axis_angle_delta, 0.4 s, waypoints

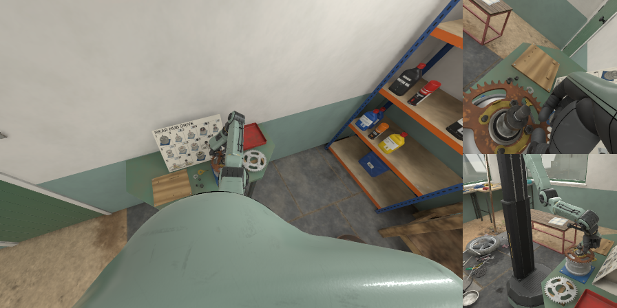R 627 -79 161, 1 -8 -100, -8 99 -8, 4, tips 23 39 129, 24 73 131, 8 52 89, -14 48 80. Base. Head -14 58. Camera 98 -17 993, 52 -13 -85, -24 -97 0

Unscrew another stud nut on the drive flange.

position: -0.5 -0.3 -1.5; rotation: -0.01 -0.01 -1.00 25.8; gripper: 0.4; thumb: 0.0 -0.1 0.0; index: 0.0 0.0 0.0; middle: 0.0 0.0 0.0; ring: 0.0 0.0 0.0
